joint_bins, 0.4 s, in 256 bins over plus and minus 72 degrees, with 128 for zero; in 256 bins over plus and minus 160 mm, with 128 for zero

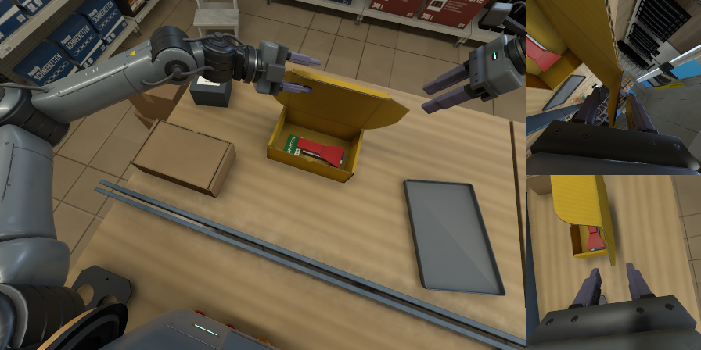R joints 122 22 -138 56 -54 66 -134, 647 -221 1103, -2 45 -89, 100 1 -2, 46. L joints 80 51 -77 103 -24 10 21, 609 50 1108, 42 -86 -28, 56 0 83, 46. Torso joints 358. Base. Camera 213 19 1465, 34 12 -93, 34 -94 0

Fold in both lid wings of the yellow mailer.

128 128 128 127 128 128 128 125 132 146 131 131 121 152 112 126 128 128 128 128
